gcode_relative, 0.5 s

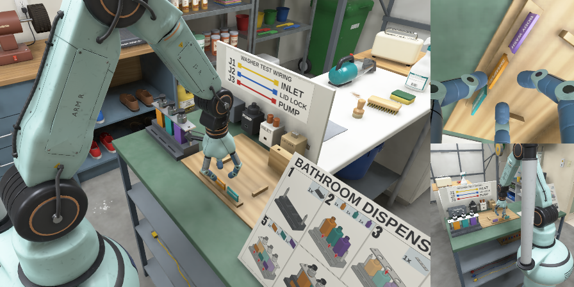R 431 -71 74, 12 -3 -99, 97 -22 12, 39, tips 0 -28 146, 24 14 147, -24 14 147. Base. Camera -121 -491 679, 63 51 -59, 63 -78 1

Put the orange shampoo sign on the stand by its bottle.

G91 G1 X1.8 Y1.0 Z-23.4 A0.1 B0.0 C-0.5 S26.7
M100 (thumb) 0.0 6.2 0.0
M100 (index) -5.9 -3.5 0.0
M100 (middle) 5.6 -3.2 0.8
